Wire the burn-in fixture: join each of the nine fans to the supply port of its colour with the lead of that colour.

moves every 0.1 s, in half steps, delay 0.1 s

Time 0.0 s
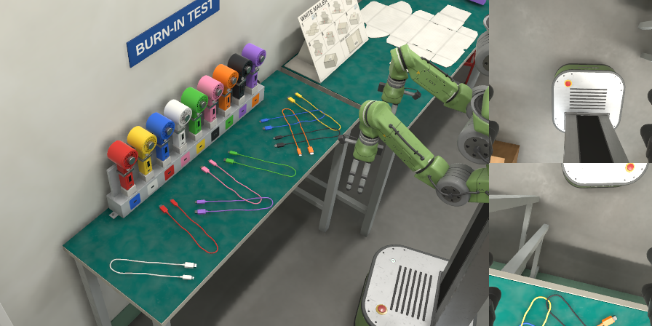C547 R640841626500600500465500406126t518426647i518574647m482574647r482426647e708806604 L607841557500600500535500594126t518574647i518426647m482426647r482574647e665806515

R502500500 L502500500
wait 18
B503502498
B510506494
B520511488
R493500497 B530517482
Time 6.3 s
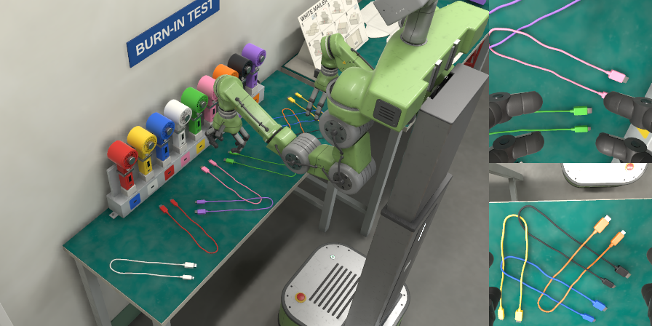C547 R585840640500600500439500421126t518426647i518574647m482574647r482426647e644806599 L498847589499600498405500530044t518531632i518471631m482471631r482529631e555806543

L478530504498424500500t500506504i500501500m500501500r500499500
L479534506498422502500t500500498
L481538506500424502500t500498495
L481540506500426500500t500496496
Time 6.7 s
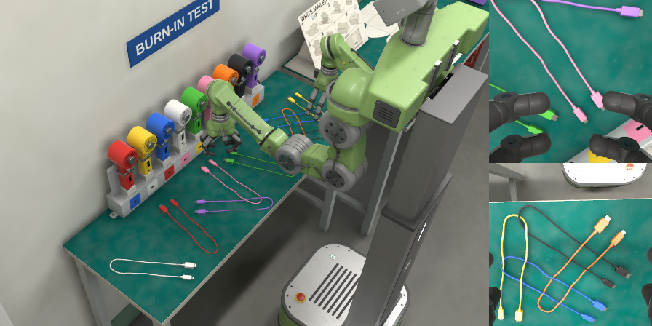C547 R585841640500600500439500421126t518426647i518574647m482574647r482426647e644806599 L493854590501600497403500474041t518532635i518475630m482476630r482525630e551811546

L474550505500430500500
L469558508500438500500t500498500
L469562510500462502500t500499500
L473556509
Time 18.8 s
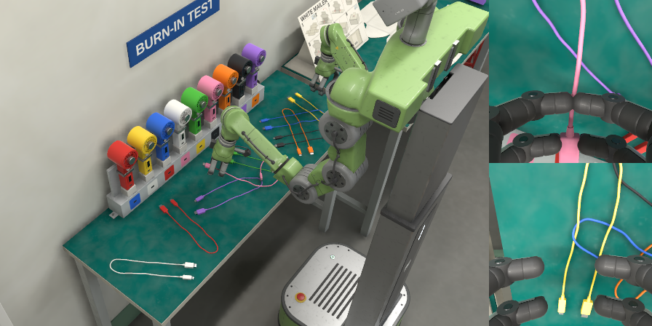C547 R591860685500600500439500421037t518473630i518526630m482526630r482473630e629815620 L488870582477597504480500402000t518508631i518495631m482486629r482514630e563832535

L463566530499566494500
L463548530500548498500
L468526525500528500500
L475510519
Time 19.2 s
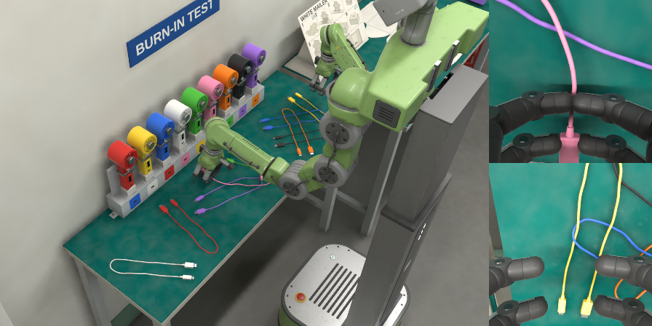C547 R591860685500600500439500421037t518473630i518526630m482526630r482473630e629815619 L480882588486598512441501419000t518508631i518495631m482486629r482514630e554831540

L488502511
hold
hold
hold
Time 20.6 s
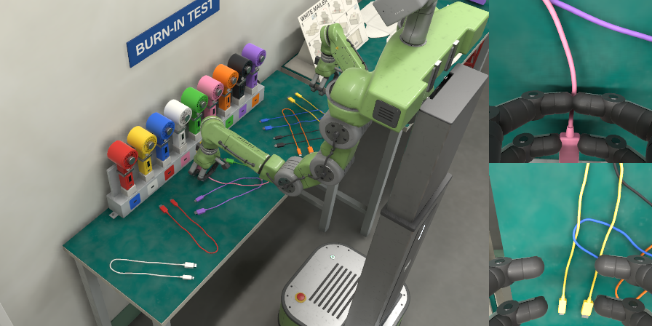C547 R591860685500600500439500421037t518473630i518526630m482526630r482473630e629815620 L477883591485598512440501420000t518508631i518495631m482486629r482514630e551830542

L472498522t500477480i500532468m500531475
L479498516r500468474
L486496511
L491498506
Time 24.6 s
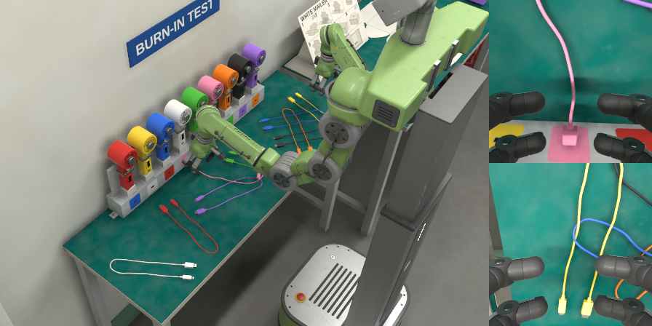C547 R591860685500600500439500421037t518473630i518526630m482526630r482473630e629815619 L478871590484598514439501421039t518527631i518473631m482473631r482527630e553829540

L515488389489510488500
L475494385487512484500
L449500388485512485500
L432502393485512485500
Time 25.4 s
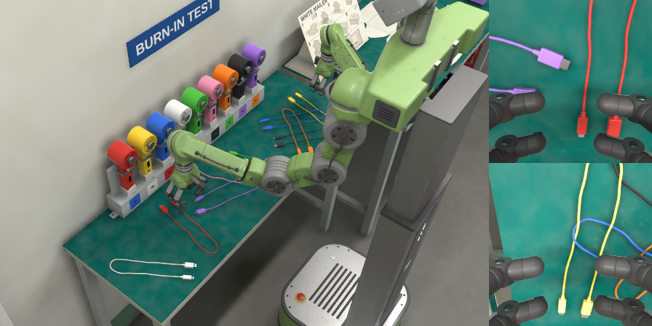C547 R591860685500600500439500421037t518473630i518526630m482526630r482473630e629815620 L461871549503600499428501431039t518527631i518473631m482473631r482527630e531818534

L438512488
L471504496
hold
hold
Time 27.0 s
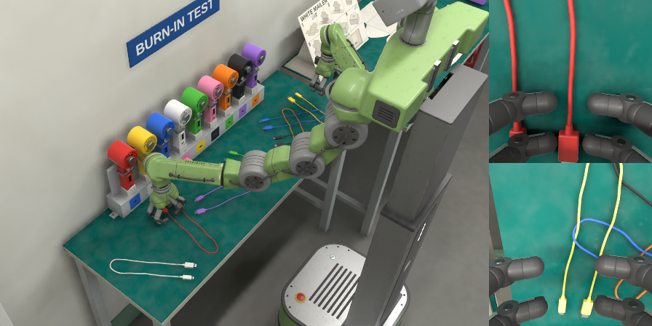C547 R591860685500600500439500421037t518473630i518526630m482526630r482473630e629815620 L450888546506600503427506432022t518520631i518482631m482482630r482518630e522815532

Lt500494497i500511495m500511495r500490496
Lt500493497i500511495m500511495r500488495
Lt500494498i500509497m500510496
Li500504499r500490496
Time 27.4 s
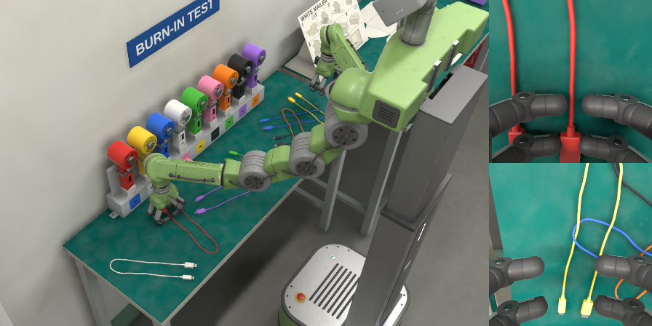C547 R591860685500600500439500421037t518473630i518526630m482526630r482473630e629815620 L450888546506600503427507432008t518514628i518491627m482486628r482515629e522815533

Lt500499500
hold
L502498500
L504500499
L504502499
hold
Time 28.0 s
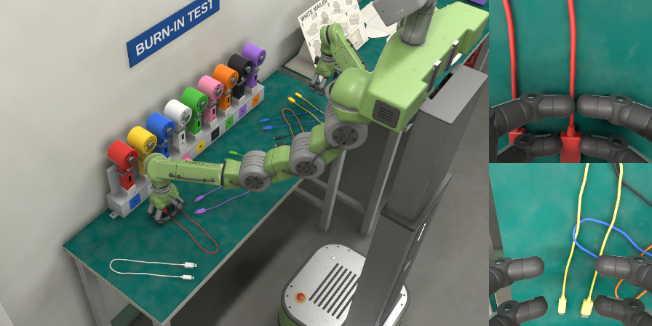C547 R591860685500600500439500421037t518473630i518526630m482526630r482473630e629815620 L450888546506600503427506432001t518512627i518495625m482487629r482515629e522815533

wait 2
L504496499
L506486499
L506464499
L508438498500498502500
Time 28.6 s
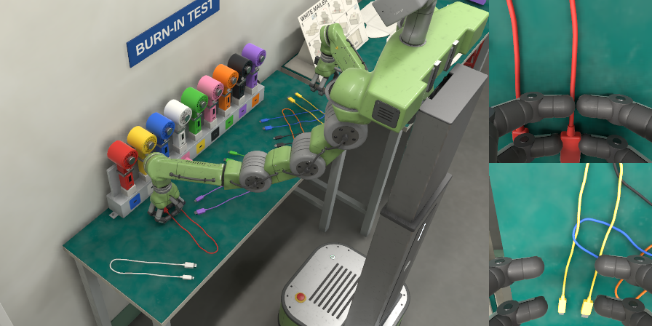C547 R591860685500600500439500421037t518473630i518526630m482526630r482473630e629815620 L450887546506600503427507432001t518512627i518495625m482486629r482515629e522816532

L528420509503494506500
L547414523507488513500
L570442547509484517500
L582478567510484518500
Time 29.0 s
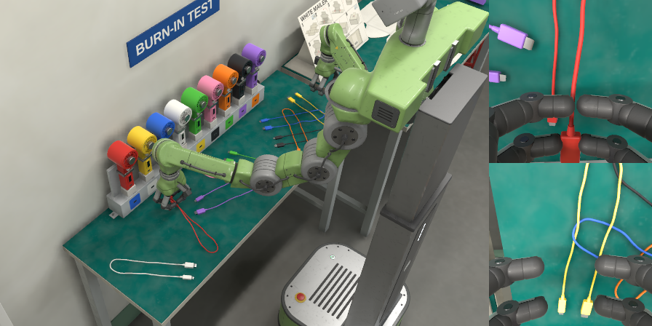C547 R591860685500600500439500421037t518473630i518526630m482526630r482473630e629815620 L459870551497600508432503427001t518512627i518495625m482486629r482515629e536821532

L577520581507484517500
L557546583507486515500
L518560572506490509500
L483558556
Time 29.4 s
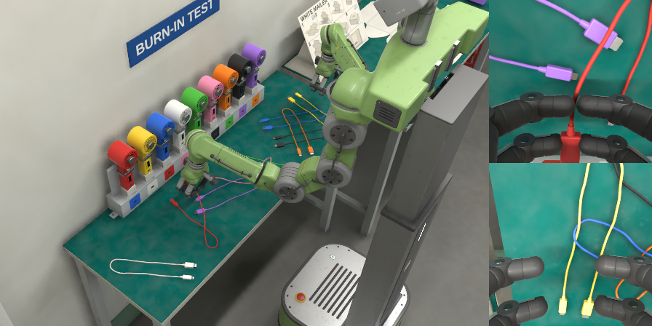C547 R592860685500600500439500421037t518473630i518526630m482526630r482473630e629815620 L470876566486598511439500421001t518512627i518495625m482486629r482515629e550829534

L469536539
L476516523
L487502509
hold
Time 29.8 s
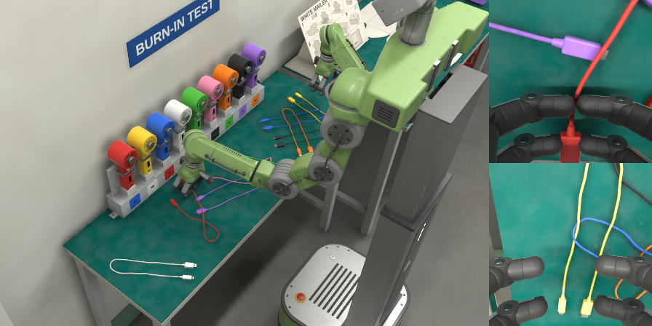C547 R591860685500600500439500421037t518473630i518526630m482526630r482473630e629815620 L465883574485598512439500420001t518512627i518495625m482486629r482515629e546828537

hold
hold
hold
L485498509t500494497i500508495m500517490r500482489
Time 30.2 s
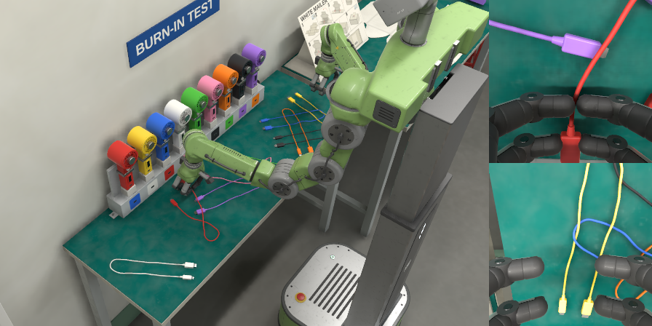C547 R591860685500600500439500421037t518473630i518526630m482526630r482473630e629815620 L465883574485598512439500420001t518512627i518495625m482486629r482515629e546828537

L473498520502502498500t500487491i500517486m500527480r500472479
L468496525t500486490i500519484m500530476r500469475
L472498522t500491494i500515489m500526481r500473480
L479498516t500495498i500510493m500522486r500477485
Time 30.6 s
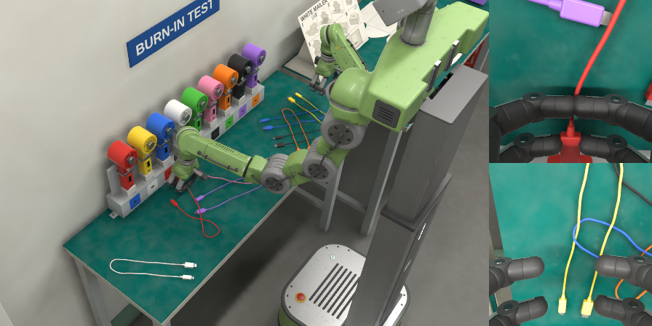C547 R591860685500600500439500421037t518473630i518526630m482526630r482473630e629815620 L459883578486598513439502421000t519508625i518497625m482486629r482515629e540826540

L486498511t500499500i500505497m500517491r500482490
L493498505t500503502i500499500m500511495r500488494
L496498503t500507503i500493502m500505498r500494497
L496494503t500509503i500489504m500501500r500498499
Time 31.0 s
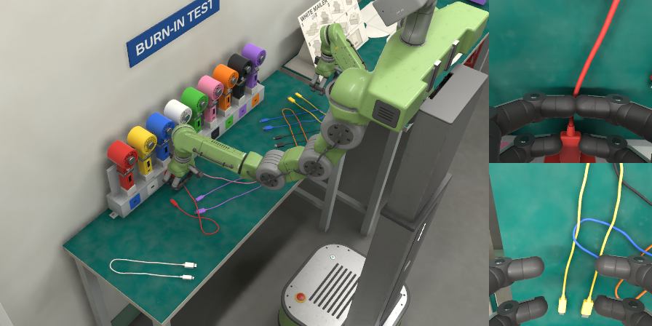C547 R591860685500600500439500421037t518473630i518526630m482526630r482473630e629815620 L456883580486598513439502421000t519512627i518495625m482486629r482514630e536823542

L496490503t500503501i500496501m500507497r500493496
L496488503t500491495i500512492m500520488r500480487
L496488503t500481488i500525480m500530477r500470477
L495490505t500483489i500523482m500530476r500469475
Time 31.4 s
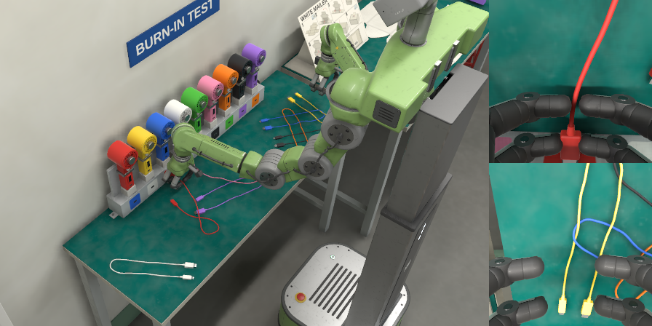C547 R591860685500600500439500421037t518473630i518526630m482526630r482473630e629815620 L456882580486598513439502421000t519510626i518496624m482487629r482515629e536823542

L491492506502500502500t500483490i500522485m500533474r500466474
L489494506
L489496508r500466473
L488496511501500504500t499483488i500523482m500534473r500465472
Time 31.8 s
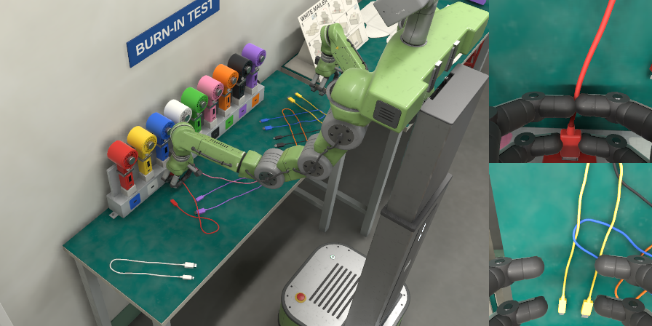C547 R592860685500600500439500421037t518473630i518526630m482526630r482473630e629815620 L455881581486598513439502421000t519510628i518496625m482487630r482514630e535822542

L484496511t499482487i500524481m500534472r500465471
L484496511
L484498511502500502500r500465471
L482498514503500504500
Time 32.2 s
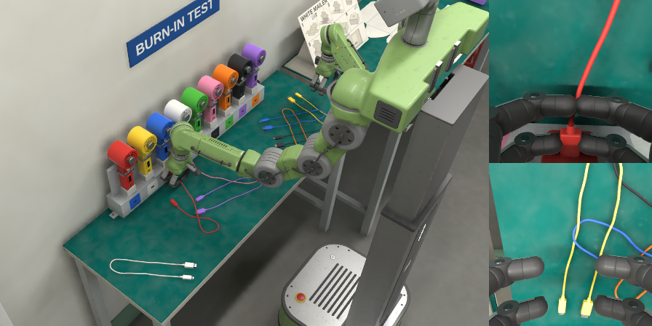C547 R592860684500600500439500421037t518473630i518526630m482526630r482473630e629815620 L454881582485598514439502421000t518510628i518497626m482486630r482514630e534822543

L480496514
L478496514
hold
L480496514
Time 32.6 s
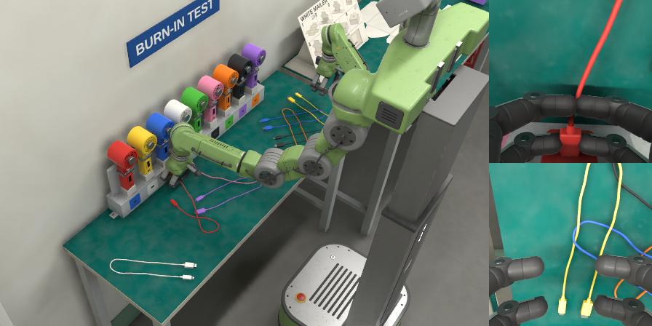C547 R592859684499600500439500421037t518473630i518526630m482526630r482473630e629815620 L454882582484598515439502421000t518510628i518497626m482486630r482514630e534822543

hold
hold
L486496511t501486490i500518486m500530478r500470478
L491496508t501500498i500500498m500512492r500487492
L494496503t501513501i500481503m500492499r500507499
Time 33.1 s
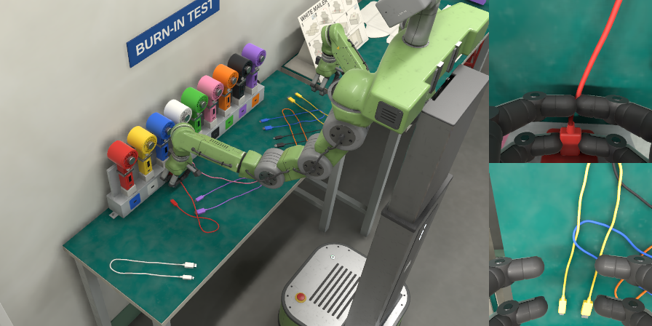C547 R592859684500600500439500421037t518473630i518526630m482526630r482473630e629815620 L454882582483597515439502421000t518510629i518497627m482486630r482514631e534822543

L500494502t500517502i500476504m500486500r500513500
L502492500t500518503i500476504m500484501r500515500
Lt500508501i500488502m500490501r500510501
L505494495t500502500i500496500m500497500r500503500
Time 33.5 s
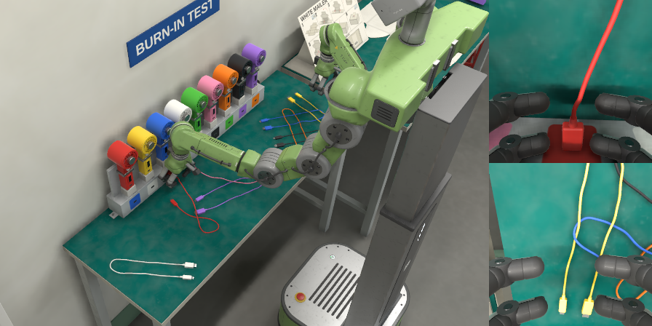C547 R591860685500600500439500421037t518473630i518526630m482526630r482473630e629815620 L453881583484598515439502421040t518529631i518473630m482473630r482527630e535823543

L505494495t500499500
L506490497i500501500m500501500
L507486497t500499500
L516476489
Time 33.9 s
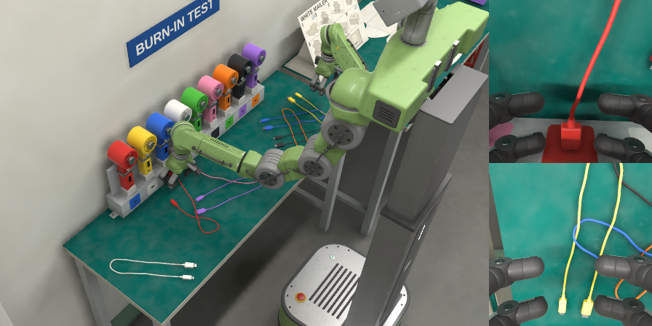C547 R591860685500600500439500421037t518473630i518526630m482526630r482473630e629815620 L455879582483597515439502421039t518528631i518473630m482473630r482528630e536823542

L528464478
L552460461
L575462447500498498500
L597470456497492494500
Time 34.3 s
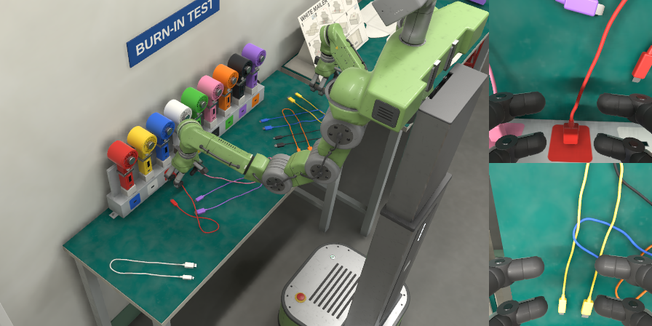C547 R591860685500600500439500421037t518473630i518526630m482526630r482473630e629815620 L462872576483597515439502421038t518527631i518473630m482473630r482527630e541825539

L609478485492486491500
L607488526489482488500
L599496558489480484500
L591502580490478482500
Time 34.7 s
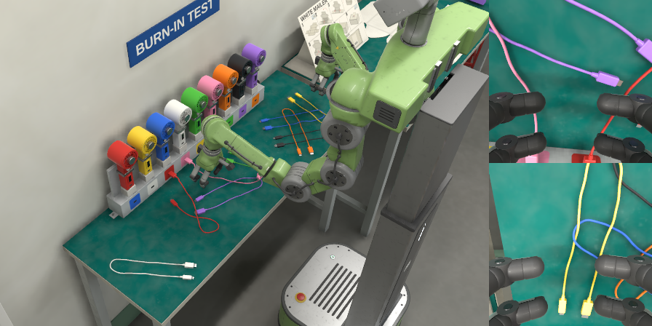C547 R591860685500600500439500421037t518473630i518526630m482526630r482473630e629815620 L486868577489599507450501414038t518527631i518473630m482473630r482527630e557829536

L584504587491478483500
L575508593493480483500
L566514599493480485500
L550518590495484487500
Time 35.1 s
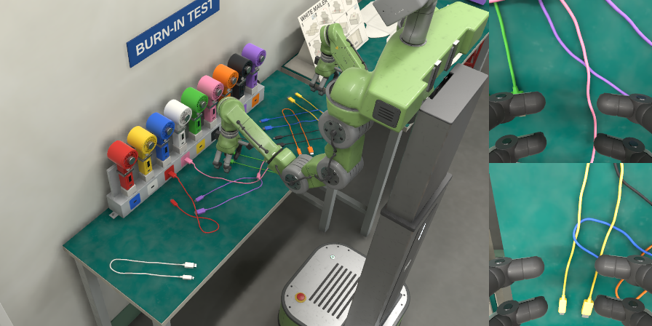C547 R591860685500600500439500421037t518473630i518526630m482526630r482473630e629815620 L503870597499600500464499407038t518527631i518473630m482473630r482527630e557827545

L533518573498490492500
L515512546501496496500
L505504517
hold
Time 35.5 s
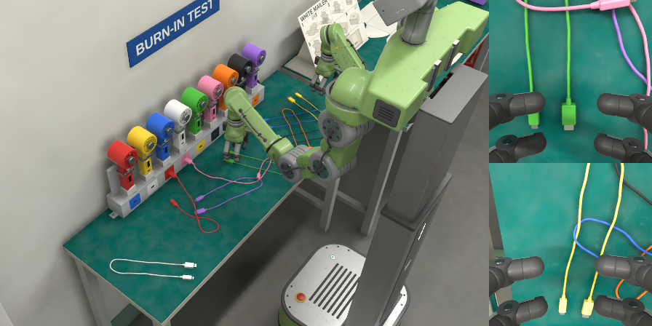C547 R591860685500600500439500421037t518473630i518526630m482526630r482473630e629815620 L507873607503600498468499405038t518527631i518473630m482473630r482527630e555826551

hold
L502498498
hold
L500502500t500497500i500504500m500503500r500496500
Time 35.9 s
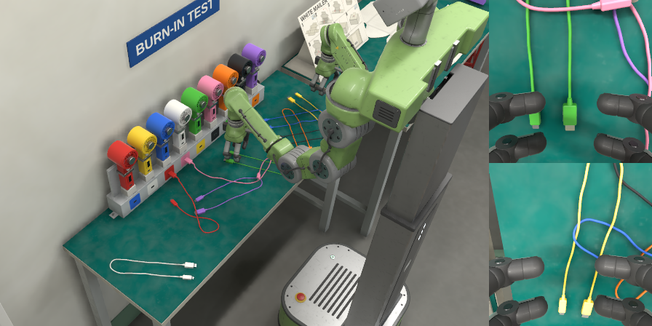C547 R591860685500600500439500421037t518473630i518526630m482526630r482473630e629815620 L507873607503600499468500405038t518527631i518473630m482473630r482527630e555827551

L500512498502498500500t500495500i500505500m500504500r500495500
L500526498506496499500t500496500m500504500
L502538498510494500500t500497500m500503500r500497500
L502544498510494500500t500501499i500502499r500498499
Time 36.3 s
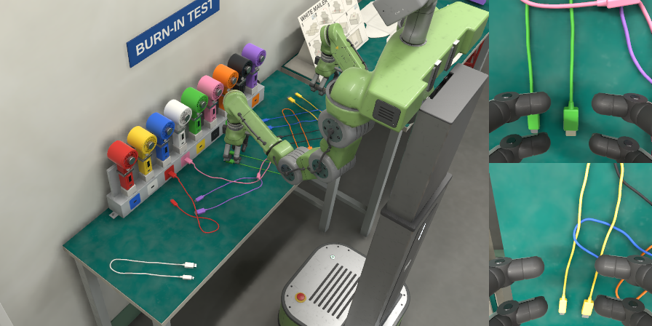C547 R591860685500600500439500421037t518473630i518526630m482526630r482473630e629815620 L507878608504600503470504405029t518523631i518478630m482477630r482523630e556829549

L502540498508496500500t500502500i500500501m500500501r500500501
L500530498t500498500i500502500m500502500r500498500
L502526498t500498500i500503499m500503499r500497499
L502524498t500499500i500501500m500501500r500499500
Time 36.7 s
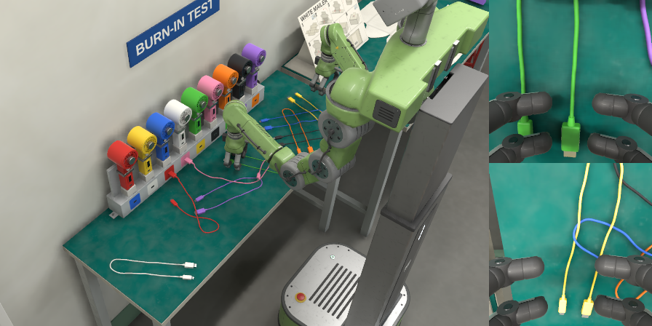C547 R591860685500600500439500421037t518473630i518526630m482526630r482473630e629815620 L507886608503600506472507404027t518522630i518479630m482479630r482521630e557831547

L502518498t500496500i500503500m500504500r500497500
L500508498t500498499i500503499m500503499r500497499
Lt500495498i500507497m500507497r500493497
Lt500493497i500511495m500511495r500489495
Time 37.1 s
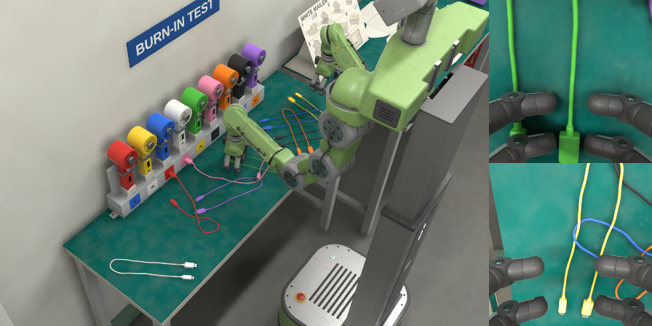C547 R591860685500600500439500421037t518473630i518526630m482526630r482473630e629815620 L507888607503600506472507404020t518519629i518483629m482483629r482517629e557831547

hold
Lt500495499i500507498r500492498
Lm500507498
hold
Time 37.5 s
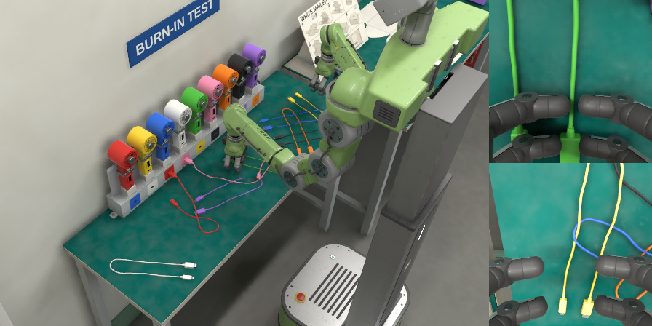C547 R591860685500600500439500421037t518473630i518526630m482526630r482473630e629815620 L507888608503600506472507404004t518512627i518493625m482486628r482514628e557831547

hold
Lm500508497
hold
hold
L502504498r500492496
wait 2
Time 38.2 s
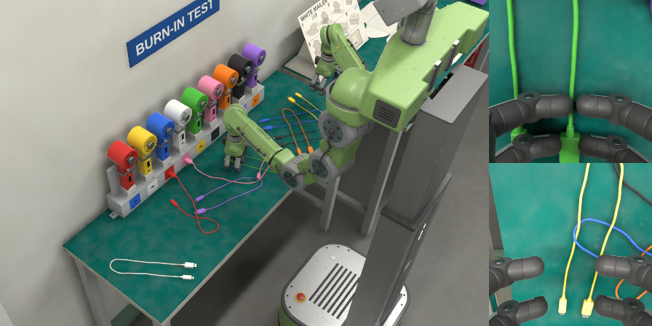C547 R591860685500600500439500421037t518473630i518526630m482526630r482473630e629815620 L507888608503600507472507404002t518511627i518493625m482486628r482514629e557831547

hold
L502496498
L502484498
L500464498
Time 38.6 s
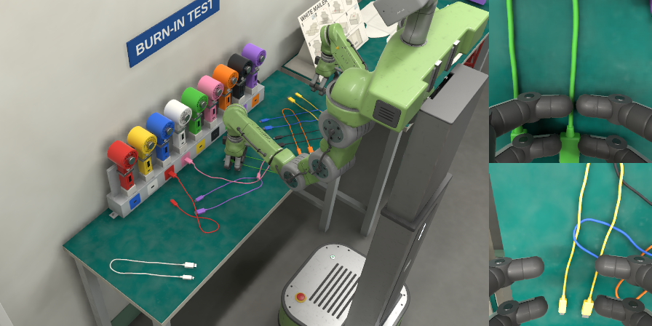C547 R591860685500600500439500421037t518473630i518526630m482526630r482473630e629815620 L507888607503600506472507404002t518511627i518493625m482486629r482514629e557831547

L502442498
L507416503497498505500
L514394509494494509500
L521376514495494515500
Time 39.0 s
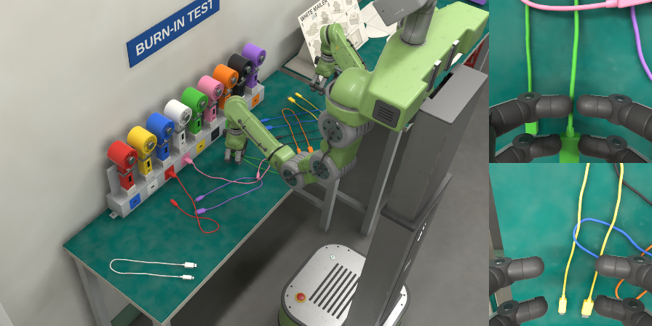C547 R591860685500600500439500421037t518473630i518526630m482526630r482473630e629815620 L508874608501600505473505404002t518511627i518493625m482486629r482514629e557828549

L525368515498494523500
L527366515503496534500
L529366515506498544500
L527368513510500549500
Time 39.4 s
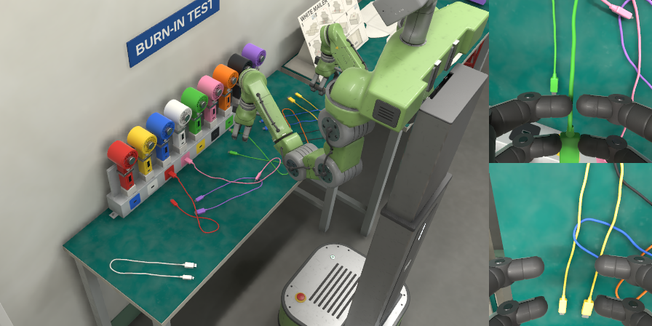C547 R591860685500600500439500421037t518473630i518526630m482526630r482473630e629815620 L512846611480598506476501403002t518511627i518493625m482486629r482514629e562821551

L524370510512502553500
L520370506513506555500
L515372503512508553500
L510370500514512548500
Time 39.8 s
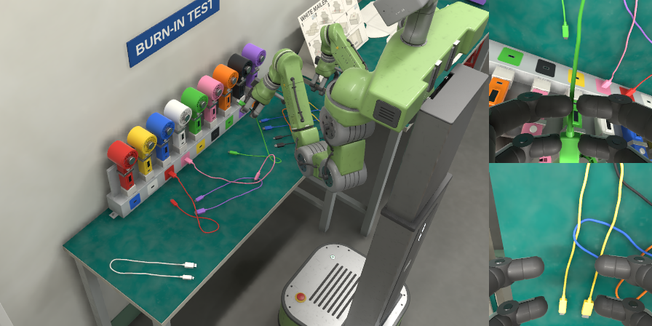C547 R591860685500600500439500421037t518473630i518526630m482526630r482473630e629815620 L516819614446583515473500404002t518511627i518493625m482486629r482514629e570819551

L506366497515516544500
L503366493514518540500
L501364494513516536500
L501366494513512534500
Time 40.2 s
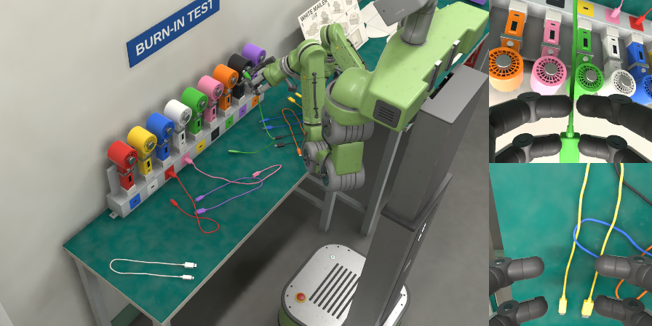C547 R591860685500600500439500421037t518473630i518526630m482526630r482473630e629815620 L516790614426560531462500408002t518511627i518493625m482486629r482514629e572816554

L499364494514506532500
L493364487512498528500
L487368476511490524500
L479390463508486521500
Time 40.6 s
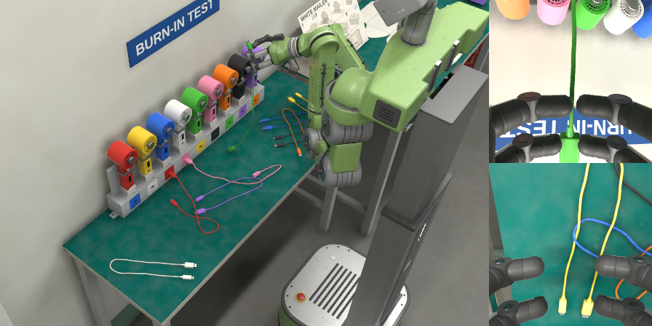C547 R591860685500600500439500421037t518473630i518526630m482526630r482473630e629815620 L515761612416541536460500408002t518511627i518493625m482486629r482514629e572806564

L471418455505484515500
L473454456504488509500
L479482465503492504500
L482498471
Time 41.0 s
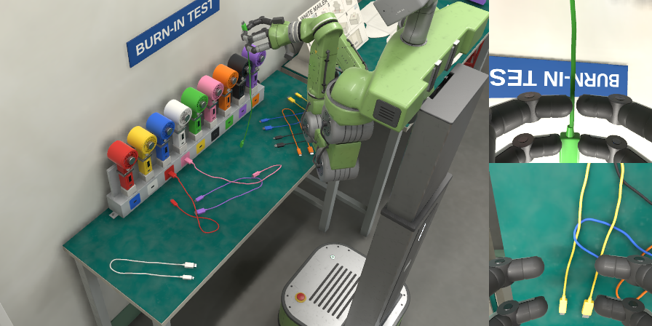C547 R591860685500600500439500421037t518473630i518526630m482526630r482473630e629815620 L509746604410532530469500405002t518511627i518493625m482486629r482514629e569801567

L482500471500496502500
L476500462500494502500
L471500455500494500500
L472500459500494500500
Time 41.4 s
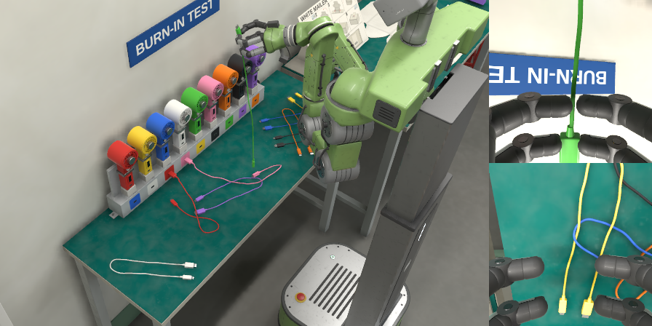C547 R591860685500600500439500421037t518473630i518526630m482526630r482473630e629815620 L504746598409531527472500404002t518511627i518493625m482486629r482514629e566802564

L480498469
L490498482
hold
hold
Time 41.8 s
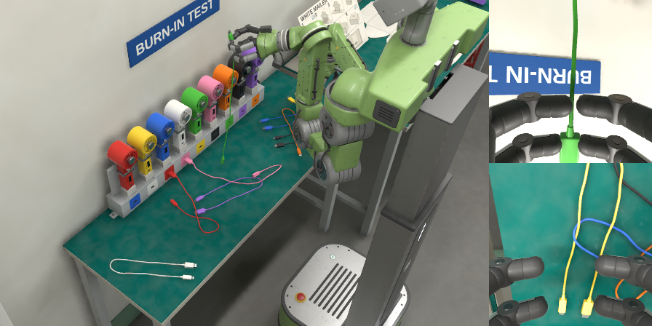C547 R591860685500600500439500421037t518473630i518526630m482526630r482473630e629815620 L500746592408531525474500403002t518511627i518493625m482486629r482514629e564802563

hold
hold
hold
hold
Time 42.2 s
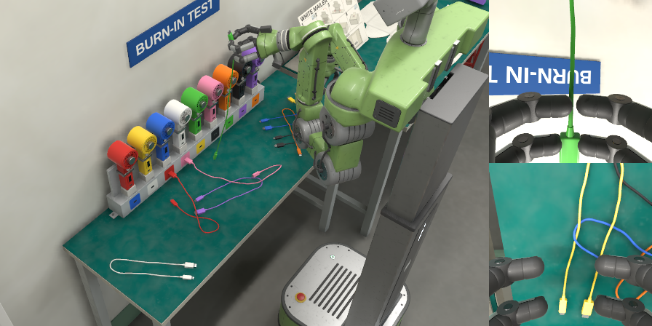C547 R591860685500600500439500421037t518473630i518526630m482526630r482473630e629815620 L501746593408531525474500403002t518511627i518493625m482486629r482514629e564802563

L501498496
hold
hold
hold
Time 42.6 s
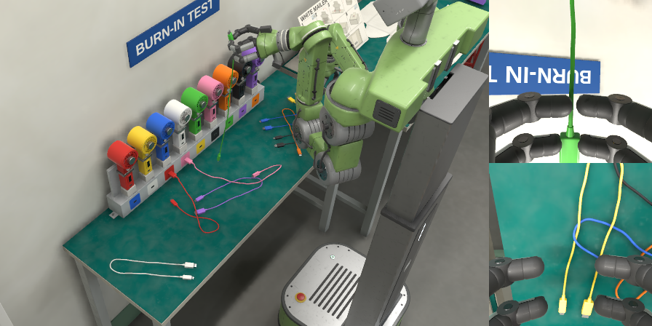C547 R591860685500600500439500421037t518473630i518526630m482526630r482473630e629815620 L501746592408531525474500403002t518511627i518493625m482486629r482514629e564802563

L506530499500498500500
L510566500500496500500
L522598506502496498500
L533616510501496494500
